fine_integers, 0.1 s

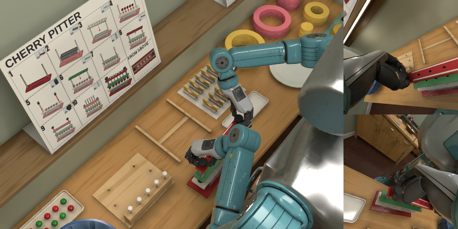R 336 -189 183, 0 0 -100, -97 25 0, 24, tips 15 25 125, 24 65 126, 6 65 126. L 326 16 183, 0 0 -100, -90 -43 0, 25, tips 15 -25 124, 24 -65 126, 6 -65 126. Base. Camera -44 588 1383, 38 -44 -82, -76 -65 0
33632,-18919,18291,19271,-24803,-21,2445,1480,2542,12486,2374,6485,12573,629,6489,12634,32632,1571,18283,-26551,16779,-41,2529,1534,-2462,12446,2375,-6493,12560,647,-6487,12570,0,0,0

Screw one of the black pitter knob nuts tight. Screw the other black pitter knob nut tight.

33660,-18956,18195,16877,-26488,-18,879,1630,3550,12184,2325,6241,12423,628,6059,12373,32643,1561,18290,-24946,19092,-48,957,1580,-3269,12294,2364,-6307,12492,647,-6193,12422,0,0,-1
